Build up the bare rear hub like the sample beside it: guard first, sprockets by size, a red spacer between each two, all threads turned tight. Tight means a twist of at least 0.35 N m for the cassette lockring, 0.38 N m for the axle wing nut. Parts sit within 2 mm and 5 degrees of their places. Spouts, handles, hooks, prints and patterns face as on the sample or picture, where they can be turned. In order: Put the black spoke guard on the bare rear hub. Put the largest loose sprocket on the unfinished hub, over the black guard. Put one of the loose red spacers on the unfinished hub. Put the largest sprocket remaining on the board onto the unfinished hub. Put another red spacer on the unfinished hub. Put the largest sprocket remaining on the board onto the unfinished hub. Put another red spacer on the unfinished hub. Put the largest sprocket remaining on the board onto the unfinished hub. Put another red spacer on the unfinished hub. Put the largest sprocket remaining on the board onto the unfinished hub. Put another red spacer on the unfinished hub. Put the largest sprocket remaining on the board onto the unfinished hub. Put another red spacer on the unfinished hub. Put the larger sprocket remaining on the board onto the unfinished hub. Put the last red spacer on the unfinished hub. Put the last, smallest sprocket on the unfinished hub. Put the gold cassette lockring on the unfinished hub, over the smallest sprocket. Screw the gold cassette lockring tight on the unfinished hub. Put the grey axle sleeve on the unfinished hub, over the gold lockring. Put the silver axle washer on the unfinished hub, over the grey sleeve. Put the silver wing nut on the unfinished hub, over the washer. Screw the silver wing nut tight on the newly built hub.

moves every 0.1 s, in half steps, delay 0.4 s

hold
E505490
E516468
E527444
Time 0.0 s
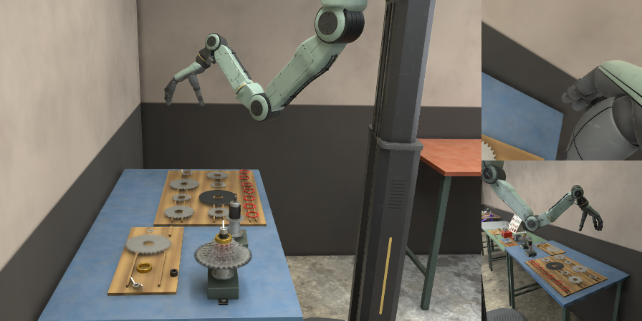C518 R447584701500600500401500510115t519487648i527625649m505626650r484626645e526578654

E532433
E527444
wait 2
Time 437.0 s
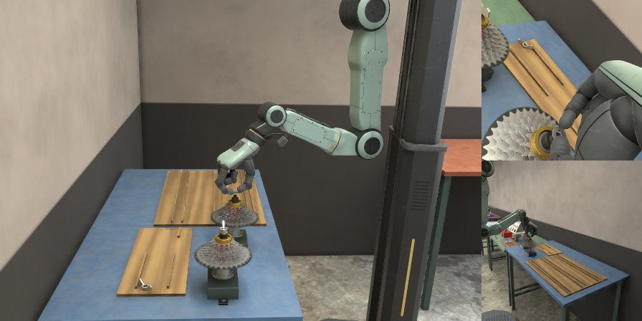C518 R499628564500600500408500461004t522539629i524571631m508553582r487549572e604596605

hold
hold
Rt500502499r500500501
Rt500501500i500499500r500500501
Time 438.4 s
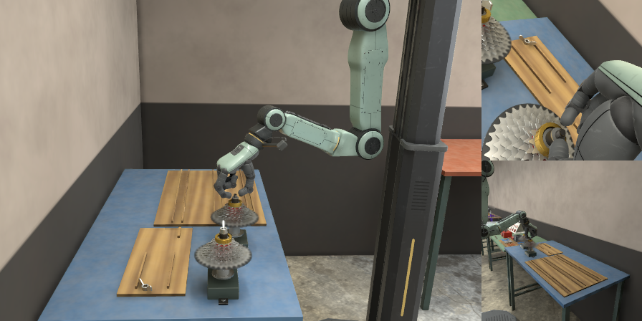C518 R500630564500600500408500461012t522534629i523577631m508552586r487548576e604596605

R500468498
R493458491
R486456485
R489472489
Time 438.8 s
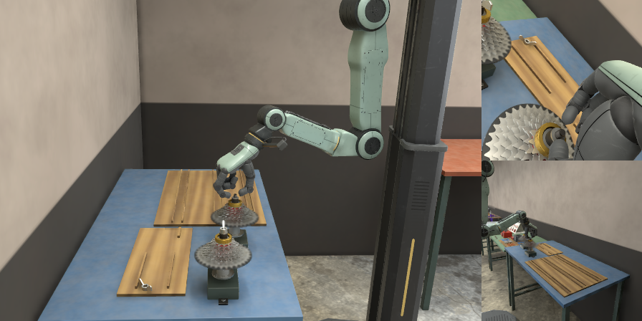C518 R500629564500600500408500461012t522534629i523578631m508552589r487548580e604596605

hold
hold
hold
R486492483500496500500
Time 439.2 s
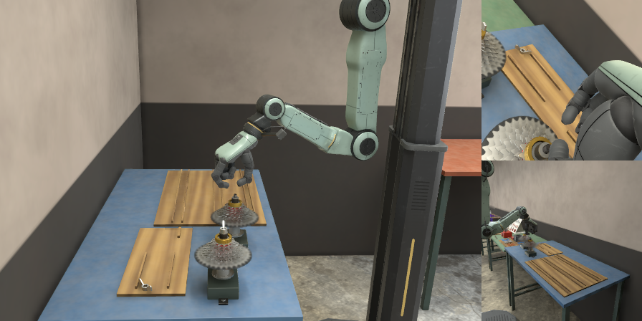C518 R498621562500600500408500461012t522534629i523578631m508552589r487548580e598597604

R470488465500494500500
R453492449500490500500
R441502436500486500500
R436508428500482500500
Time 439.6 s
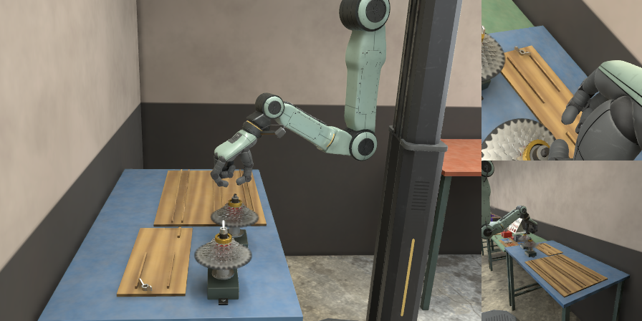C518 R497620560500600500409500459012t522534629i523578631m508552589r487548580e596597603

R436514426498480500500
R434518424498478502500
R434522424498476502500
R434526424498476500500
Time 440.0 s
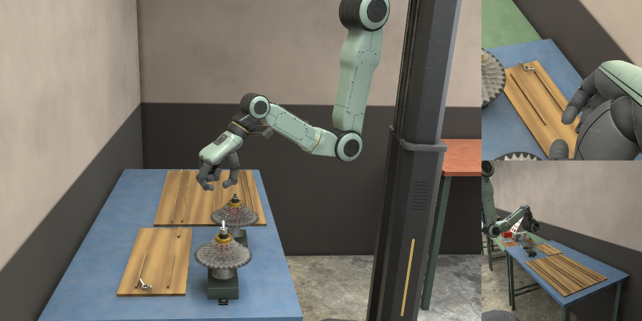C518 R486620549500600501412501452012t522534629i523578631m508552589r487548580e585596599

R434530426498478500500
R436532428498478502500
R439532432498478502500
R445534437498482502500
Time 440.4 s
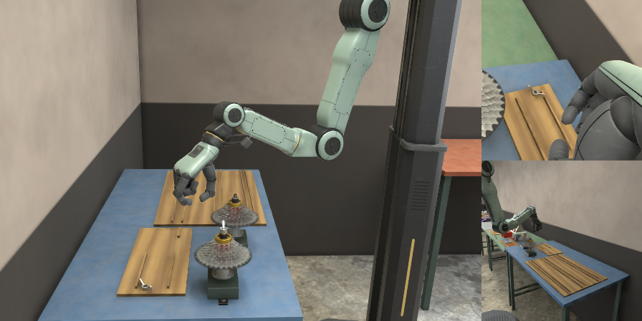C518 R472624532501600501422501437012t522534629i523578631m508552589r487548580e568593590

R450534443498484502500
R455534448498486502500
R459534456496490502500
R464534461498492502500
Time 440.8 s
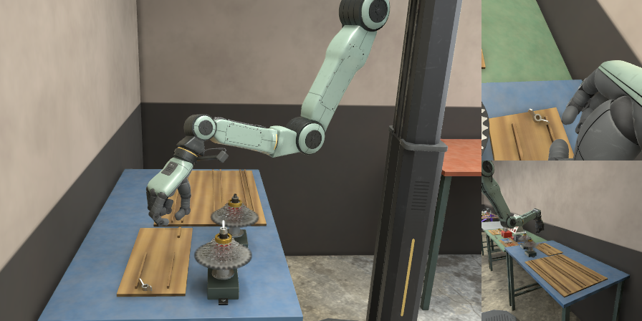C518 R458631516501600501434502425012t522534629i523578631m508552589r487548580e551586581

R470534467498494502500
R477534474
R486526485
R493510495
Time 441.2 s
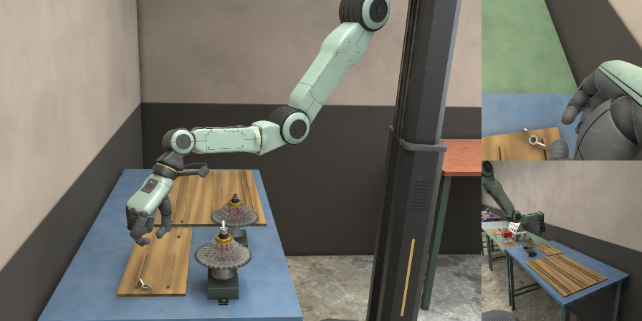C518 R447640504501600501442501419012t522534629i523578631m508552589r487548580e535574571

hold
hold
hold
R500502500
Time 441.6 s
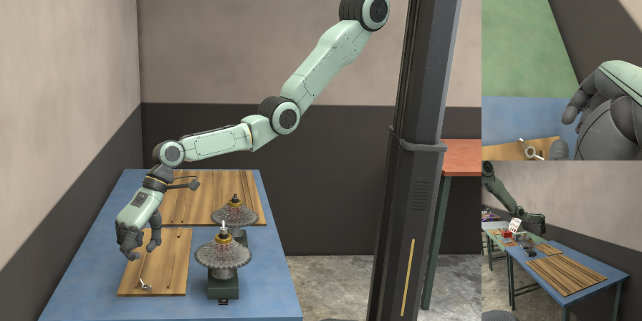C518 R444645500501600500443501418012t522534629i523578631m508552589r487548580e530568568

hold
R500510500e502514500
R500526500e502530500
R500542502e500540500
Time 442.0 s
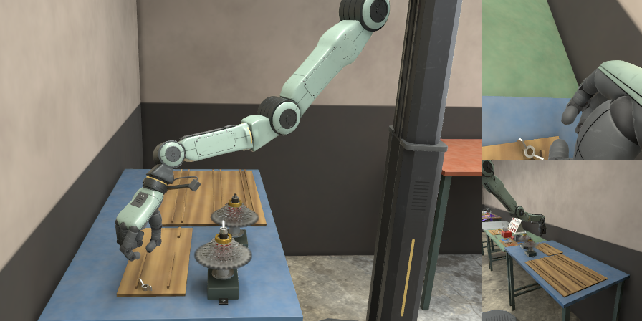C518 R443645500500600500443500418012t522534629i523578631m508552589r487548580e530568568

R500550500e498540498
R500550500e498538498
R500544500e500538498
R500538500e500540500
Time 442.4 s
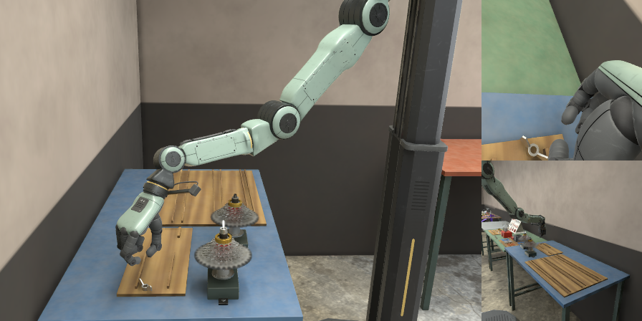C518 R444651500500600500443500418012t522534629i523578631m508552589r487548580e530573568

R500528500e504544502
R500512500e504532502
R500502500
hold
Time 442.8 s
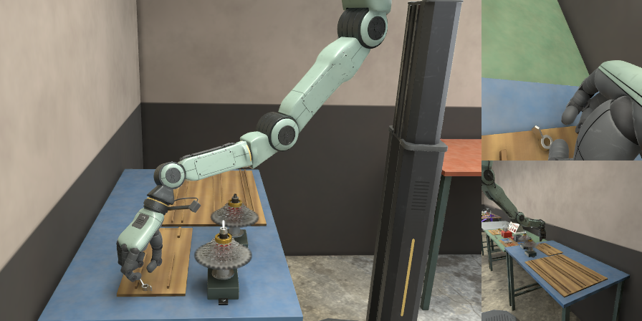C518 R444660500500600500443500418012t522534629i523578631m508552589r487548580e530580568

hold
hold
R500512500
R500524500
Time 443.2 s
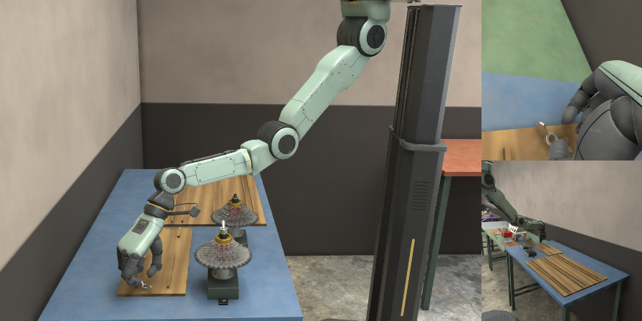C518 R443663500500600500443500418012t522534629i523578631m508552589r487548580e530586568

R500526502
R500522502
hold
R500504500
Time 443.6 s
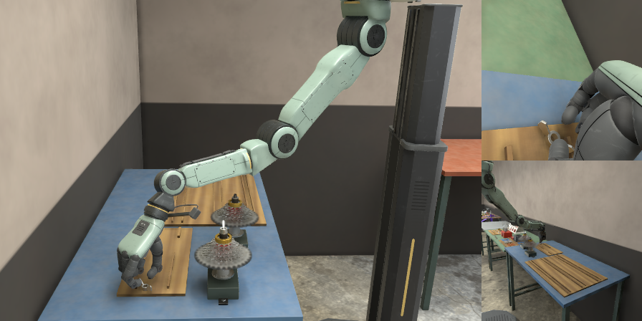C518 R444665500500600500443500418012t522534629i523578631m508552589r487548580e530586568

R500500500
hold
Rt500501500i500498500
Rt500505500i501495500
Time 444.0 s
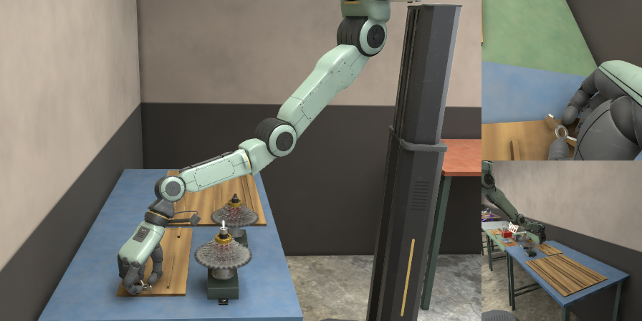C518 R444668500500600500443500418012t522534629i523578631m508552589r487548580e528584567

hold
Ri501495500
Ri500495500
Rt500501500i500495500
Rt500498499i500499499
Rt501502498i501497498m500500497r500500498
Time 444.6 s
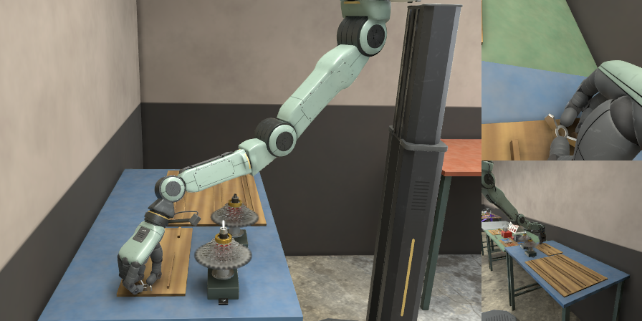C518 R444669500500600500443500418005t522539629i524574631m508552589r487548580e528584567

Rt501505497i501495497m500500496r500500496
hold
Rt500506498i501494498m500500496r500500496
R500498500t500507498m500500496r500500497
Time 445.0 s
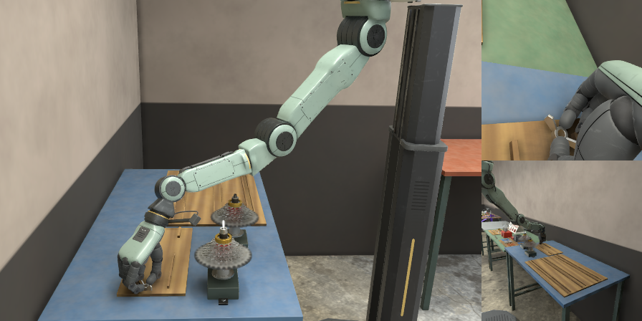C518 R444668500500600500443500418005t522538628i524571630m508552589r487548579e528584567

R500494500i501493497m500500496r500500497
R500486500t500508497i501492496m500500496r500501497
R500480500m500500496r500501497
R500486500
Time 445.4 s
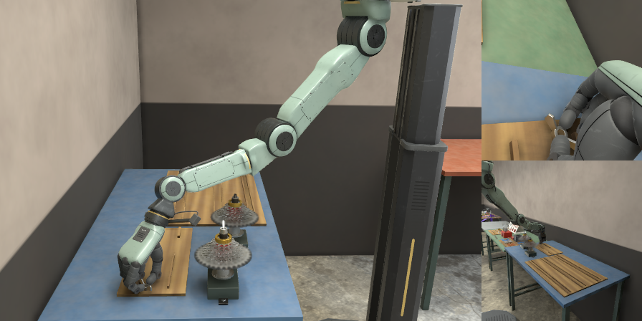C518 R444668500500600500443500418003t523539628i524570631m508552583r487548574e528584567

R500494500m500501497r500501497
hold
hold
Rm500501499r500502499
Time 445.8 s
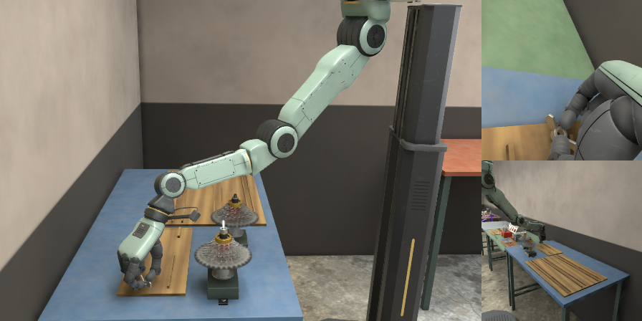C518 R444665500500600500443500418003t522540628i524570631m508552579r487549571e530585568

R500492500e500492500
R500478500e500478500
R500464500e500466500
R500454500e502464502
R500450502e504466502
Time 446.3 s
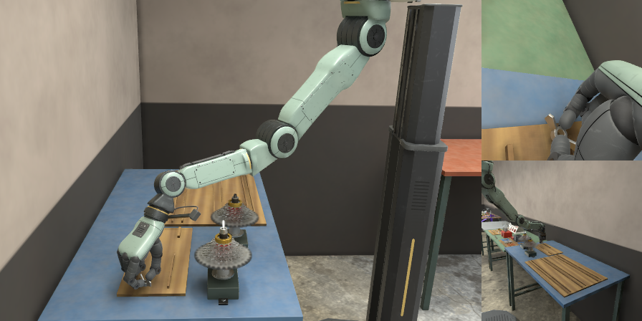C518 R443665500500600500443500418003t522540628i524570631m508554576r487551568e530585568

R500456500e502464500
R500464500e500460498
R500462500e500460500
R500462500e500460500
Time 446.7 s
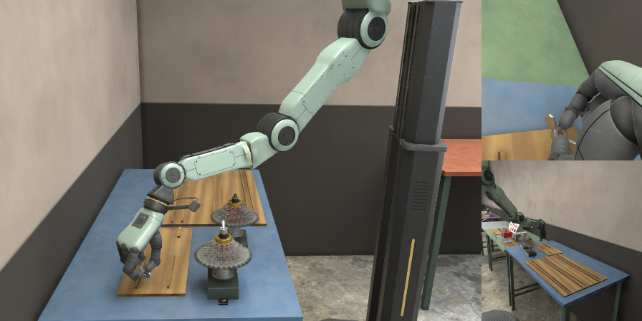C518 R443658500500600500443500418004t522540628i524570631m508554576r487552568e530579568

R500462500e500460500
R500462500e500462500
R500462500e500462500
R500466500e500460500
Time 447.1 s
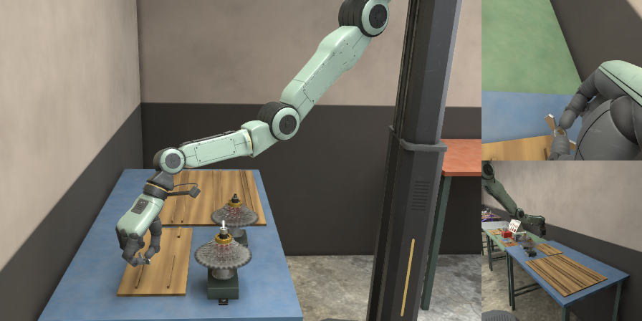C518 R443648500500600500443500418004t522540628i524570631m508554576r487552568e530571568

R500474500e498458498
R500486500e498472498
hold
hold
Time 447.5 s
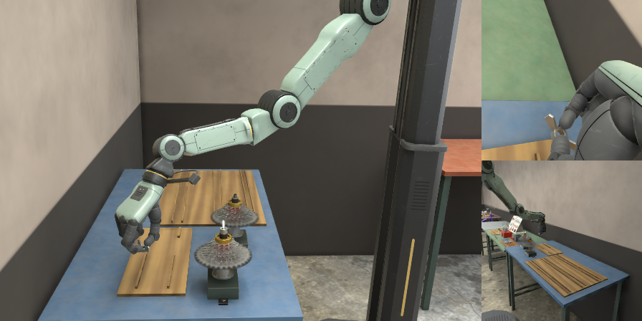C518 R443640500500600500443500418004t522540628i524570631m508554576r487552568e530562568

hold
hold
R509480509
R516464518
